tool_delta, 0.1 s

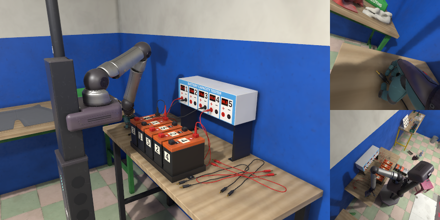R -270 683 1683, -7 100 0, -1 0 100, 11, tips 17 28 106, 18 66 108, 6 44 74, -10 40 66, -22 39 60. Base. Camera 1502, -1 32 95, 100 2 0

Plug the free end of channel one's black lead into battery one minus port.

R500500503500500500501t501500499i500500500m500500500r500500500l500500500 B500500500
